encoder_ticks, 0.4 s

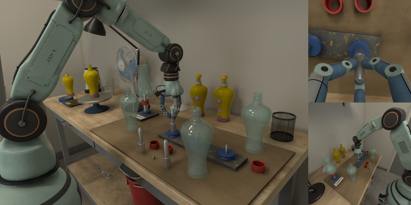R joints 11 22 98 2 54 -79, 480 -92 115, -1 1 -100, 39 92 1, 10, tips 0 -13 146, 11 6 146, -12 7 146. Torso joints 288. Base. Camera -73 -681 419, 59 75 -29, 77 -63 -7
2174,2298,3163,2075,2660,1143,10,0,-13,146,11,6,146,-12,7,146,288,0,0,2048

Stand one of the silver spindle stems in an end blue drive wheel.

2174,2298,3163,2075,2659,1144,27,0,-23,147,21,12,147,-21,12,146,288,0,0,2048
